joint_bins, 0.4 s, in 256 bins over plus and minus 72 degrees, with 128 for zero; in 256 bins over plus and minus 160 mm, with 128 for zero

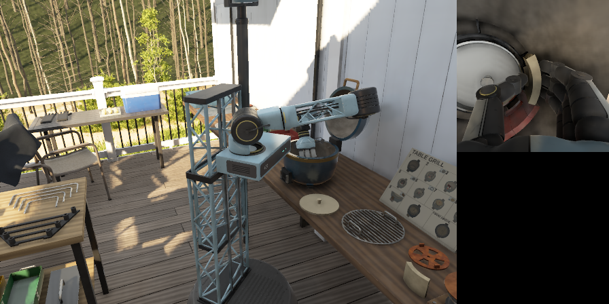R joints -28 80 69 124 -85 95 -141, 220 417 104, 34 -34 -88, 27 -86 44, 21, tips 0 -23 175, 30 19 177, 0 22 178, -30 19 178. Torso joints 615. Base. Camera 690 -1177 894, -49 78 -38, 86 51 -5

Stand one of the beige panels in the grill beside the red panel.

120 124 121 122 138 131 132 38 128 128 128 128 128 128 128 127 128 128 128 128 128 128 128 128
